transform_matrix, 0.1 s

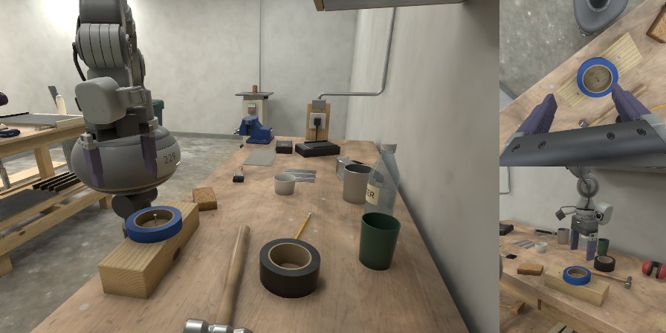R 281 -352 198, 0 -1 -100, 42 91 0, 94. Camera 653 -782 388, -26 91 -33, 96 27 -1
matrix: -0.907 0.420 0.004 0.281 0.420 0.907 -0.005 -0.352 -0.006 -0.003 -1.000 0.198; gripper: 0.094

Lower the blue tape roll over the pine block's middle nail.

matrix: -0.907 0.420 0.001 0.280 0.420 0.907 -0.001 -0.352 -0.001 -0.001 -1.000 0.201
